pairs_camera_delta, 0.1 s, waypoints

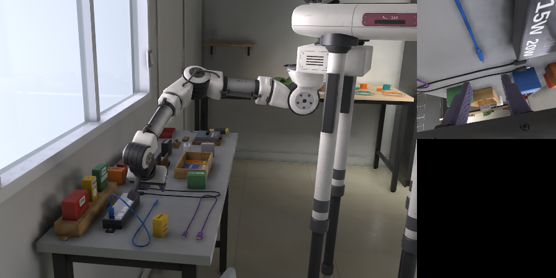R -172 152 1344, 10 48 87, -99 -7 15, 44. Base. Camera 1400, 1 -96 -27

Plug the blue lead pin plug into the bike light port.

position x=+0 y=+0 z=-1 rotation rx=-0.5 ry=-0.1 rz=-0.3 grip=-24 | base forward=+0 left=+0 turn_left=+0.0
